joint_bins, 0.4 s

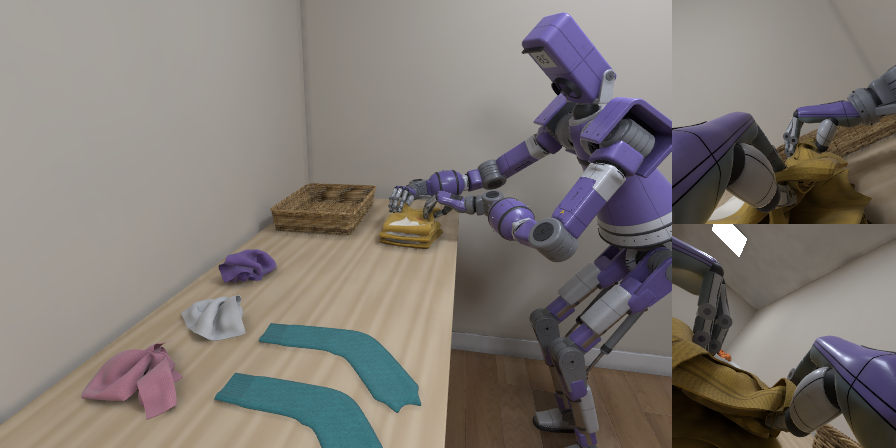R joints 69 33 -35 58 140 -55 -97, 639 -134 882, 38 71 -60, 28 53 80, 4, tips 18 31 126, 21 51 126, 5 50 126, -12 47 122. L joints 64 18 -72 107 -36 -59 84, 535 -101 881, 64 -33 -69, -70 10 -70, 3, tips 12 -33 126, 17 -51 126, 3 -51 127, -13 -48 122. Torso joints 397. Base. Camera 735 1419 1333, 8 -95 -30, -100 -7 -3

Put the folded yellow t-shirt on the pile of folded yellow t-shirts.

126 123 134 119 125 121 122 0 128 128 128 128 128 128 128 128 128 128 128 128 125 127 126 122 116 132 134 0 128 128 128 128 128 128 128 128 128 128 128 128 128 128 128 128
